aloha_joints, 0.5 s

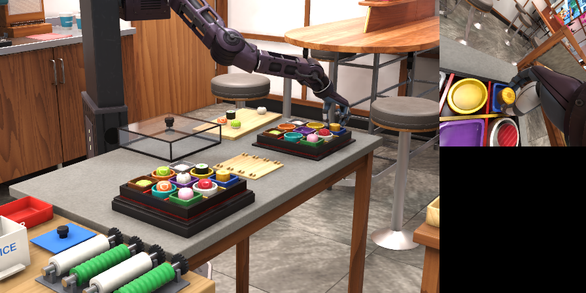R joints 25 42 -18 54 57 -42 -18, 535 -424 65, 0 0 -100, 100 0 0, 38, tips 13 14 105, 20 65 105, 6 65 105, -9 34 54, -18 33 49. Torso joints 831. Base. Camera -461 -1998 607, 34 88 -32, 93 -36 -1
[0.444, 0.725, -0.308, 0.938, 0.992, -0.724, -0.317, 0.48, 0.013, 0.014, 0.105, 0.020, 0.065, 0.105, 0.006, 0.065, 0.105, -0.009, 0.034, 0.054, -0.018, 0.033, 0.049, 0.831, 0.000, 0.000, 0.000]

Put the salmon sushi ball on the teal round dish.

[0.135, 0.883, -0.274, 1.464, 1.048, -0.793, -0.251, 0.48, 0.013, 0.014, 0.105, 0.020, 0.065, 0.105, 0.006, 0.064, 0.105, -0.009, 0.033, 0.056, -0.018, 0.032, 0.050, 0.831, 0.000, 0.000, 0.000]
